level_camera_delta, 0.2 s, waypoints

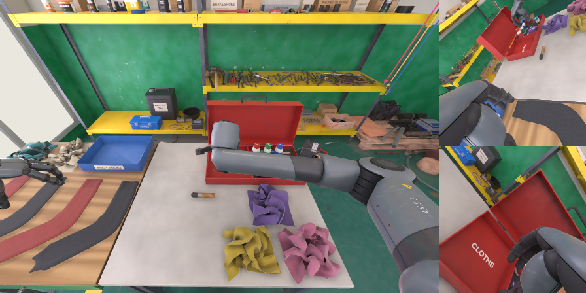R 44 465 453, 25 97 1, -3 0 100, 42, tips 16 18 123, 26 76 125, 6 76 125, -13 40 66. L -530 407 260, -1 100 0, -72 -1 -69, 96, tips 17 13 122, 29 -106 123, 6 -107 125, -18 -107 121. Base. Head 0 42. Camera 1462, 0 67 74, 100 0 0

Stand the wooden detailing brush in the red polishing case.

R421522458500506490499t500500500i500501500m500500500r500500500 L500500501500500500500t500500500m500500500r500500500 B500500500 E499500
